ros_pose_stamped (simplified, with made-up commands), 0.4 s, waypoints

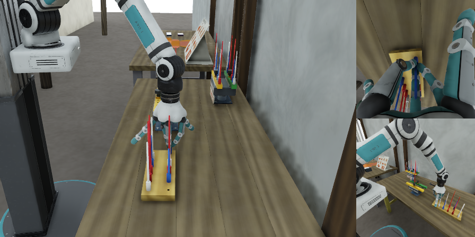R 495 -387 65, 0 0 -100, 35 -94 0, 2, tips 0 -9 148, 109 -35 133, 6 7 148, -6 6 149, -113 -36 130. Base. Camera 361 -1269 561, 16 89 -42, 98 -17 2
pose: {position: {x: 0.4947, y: -0.3869, z: 0.0652}, orientation: {x: 0.984, y: 0.179, z: -0.002, w: 0.001}}
gripper: {position: 0.0021}
thumb: {thumb_x: 0.0000, thumb_y: -0.0092, thumb_z: 0.1476}
index: {index_x: 0.1088, index_y: -0.0353, index_z: 0.1329}
middle: {middle_x: 0.0062, middle_y: 0.0070, middle_z: 0.1483}
ring: {ring_x: -0.0055, ring_y: 0.0065, ring_z: 0.1493}
little: {little_x: -0.1125, little_y: -0.0364, little_z: 0.1295}
base: {forward: 0.0000, left: 0.0000, turn_left: 0.000}

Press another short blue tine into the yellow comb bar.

pose: {position: {x: 0.4943, y: -0.3870, z: 0.0827}, orientation: {x: 0.984, y: 0.179, z: -0.002, w: 0.001}}
gripper: {position: 0.0000}
thumb: {thumb_x: 0.0000, thumb_y: -0.0039, thumb_z: 0.1445}
index: {index_x: 0.1077, index_y: -0.0353, index_z: 0.1335}
middle: {middle_x: 0.0045, middle_y: 0.0055, middle_z: 0.1453}
ring: {ring_x: -0.0014, ring_y: 0.0023, ring_z: 0.1445}
little: {little_x: -0.1059, little_y: -0.0344, little_z: 0.1355}
